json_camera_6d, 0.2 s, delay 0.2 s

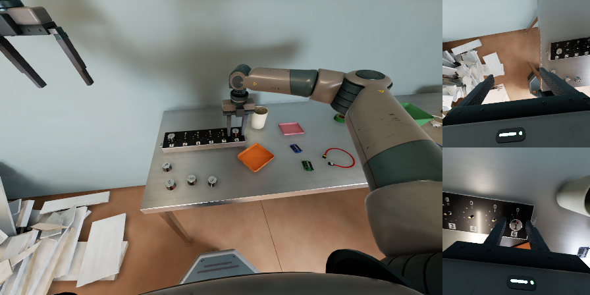R 69 -72 711, 0 67 74, 99 -9 8, 54. L -482 -203 453, 0 67 74, 99 -9 8, 128. Camera 524, 0 -67 -74
{"right": {"position": [0.069, -0.072, 0.711], "rotation": [-0.119, -0.736, 0.666, 0.993, -0.088, 0.081], "gripper": 0.054}, "left": {"position": [-0.482, -0.203, 0.453], "rotation": [-0.121, -0.736, 0.666, 0.993, -0.090, 0.082], "gripper": 0.128}}

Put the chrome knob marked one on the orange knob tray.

{"right": {"position": [0.068, -0.072, 0.711], "rotation": [-0.120, -0.741, 0.661, 0.993, -0.089, 0.080], "gripper": 0.026}, "left": {"position": [-0.483, -0.203, 0.453], "rotation": [-0.121, -0.737, 0.665, 0.993, -0.089, 0.082], "gripper": 0.128}}
